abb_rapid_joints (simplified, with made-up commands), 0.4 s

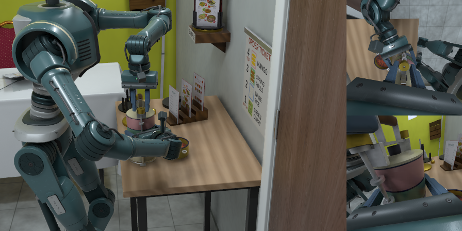R joints 43 41 -80 87 -35 71 -111, 302 -47 108, -53 84 -12, 85 53 0, 95. L joints 92 -3 -92 100 -89 87 -170, 309 -103 219, 0 0 -100, -100 6 0, 31. Torso joints 457. Base. Camera 463 -1502 812, -3 91 -41, 100 3 -1
T_ROB_R: MoveAbsJ [43.3,41.5,-79.5,87.3,-34.7,71.3,-110.8], v10, fine, tool0;
T_ROB_R: g_MoveTo 95.4;
T_ROB_L: MoveAbsJ [91.5,-3.0,-92.2,100.3,-88.9,87.5,-170.2], v10, fine, tool0;
T_ROB_L: g_MoveTo 30.8;
Set_torso [456.9];
Set_base [0.0,0.0,0.0];

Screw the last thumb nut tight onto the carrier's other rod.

T_ROB_R: g_MoveTo 90.5;
T_ROB_L: MoveAbsJ [92.0,-2.9,-92.2,100.7,-88.9,87.3,-142.3], v10, fine, tool0;
